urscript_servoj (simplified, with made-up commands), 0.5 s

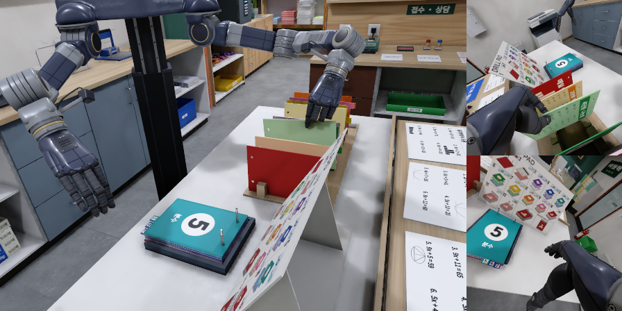R joints 19 76 -48 43 63 -71 -23, 710 -159 188, 0 0 -100, 81 58 0, 96, tips 15 -12 123, 21 106 124, 4 106 125, -13 107 122, -28 104 102. L joints 60 80 -71 49 108 -85 -48, 552 400 187, -16 -20 -97, -76 65 -1, 0, tips 15 -41 124, 16 -53 125, 7 -43 69, -10 -40 60, -21 -40 55. Torso joints 574. Base. Camera 1318 5 562, -85 19 -48, 25 97 -6
right: servoj([0.3294, 1.3182, -0.8396, 0.7500, 1.0937, -1.2340, -0.4084])
right: rq_move(0)
right: set_thumb([0.015, -0.012, 0.123])
right: set_index([0.021, 0.106, 0.124])
right: set_middle([0.004, 0.106, 0.125])
right: set_ring([-0.013, 0.107, 0.122])
right: set_little([-0.028, 0.104, 0.102])
left: servoj([1.0462, 1.4020, -1.2380, 0.8636, 1.8855, -1.4822, -0.8348])
left: rq_move(255)
left: set_thumb([0.015, -0.041, 0.124])
left: set_index([0.016, -0.053, 0.125])
left: set_middle([0.007, -0.043, 0.069])
left: set_ring([-0.010, -0.040, 0.060])
left: set_little([-0.021, -0.040, 0.055])
set_torso([0.574])
set_base([0.000, 0.000, 0.0000])

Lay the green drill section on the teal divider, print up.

right: servoj([0.3293, 1.3153, -0.8400, 0.7488, 1.0933, -1.2307, -0.4103])
left: servoj([1.0134, 1.6943, -1.1314, 0.9669, 1.8923, -1.6204, -0.9879])
left: set_thumb([0.019, -0.070, 0.109])
left: set_index([0.022, -0.026, 0.110])
left: set_middle([0.007, -0.043, 0.063])
left: set_ring([-0.010, -0.041, 0.056])
left: set_little([-0.021, -0.042, 0.051])
set_torso([0.576])
set_base([0.000, 0.000, -0.0004])
